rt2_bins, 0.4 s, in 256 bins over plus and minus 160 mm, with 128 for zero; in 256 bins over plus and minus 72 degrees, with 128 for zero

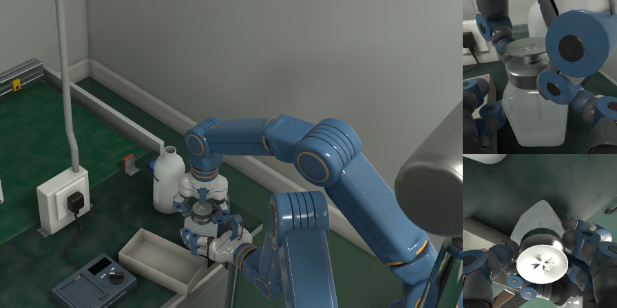R 567 -137 109, 0 -1 -100, -77 -64 0, 42, tips 0 -32 115, 16 31 117, -15 33 117. L 545 -138 67, 98 -13 -14, -14 -99 -3, 64, tips 0 36 115, 15 -60 117, -15 -41 117. Camera -183 787 1303, 45 -61 -65, -76 -65 8

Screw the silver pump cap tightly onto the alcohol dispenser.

0 128 128 128 129 128 85 194 128 128 128 128 128 128 128 128 128 128 128 128 128 128 128 146 128 128 128 128 128 128 128 128 128
